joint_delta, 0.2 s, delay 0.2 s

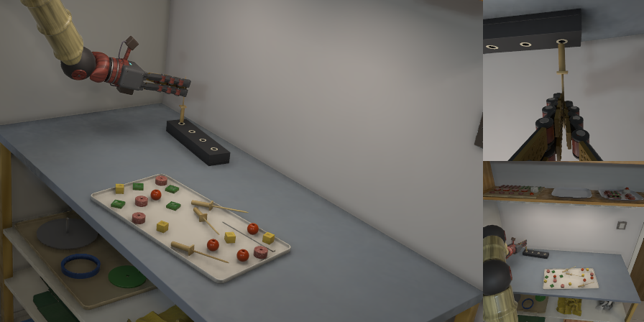R joints -40 29 44 68 -125 49 -32, 784 404 134, 97 0 -24, 0 100 -1, 2. Torso joints 29. Base. Camera 134 -1196 691, 43 81 -40, 90 -42 12

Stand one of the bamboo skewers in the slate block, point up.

R500517505489491507512498 B500500500
